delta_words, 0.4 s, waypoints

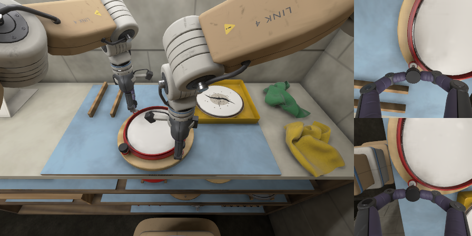R 10 399 236, 0 100 0, 13 0 99, 21, tips 0 -20 130, 0 18 130. L -163 400 412, 0 100 0, 19 0 -98, 21, tips 0 19 129, 0 -18 130. Base. Head 0 49. Camera 484, 0 75 66, 100 0 0

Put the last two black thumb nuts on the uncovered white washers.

R down 14 tipaway 0 close 15t500507497i500489495 L down 13 tipaway 0 close 15t500493497i500512494 B500500500 E501500
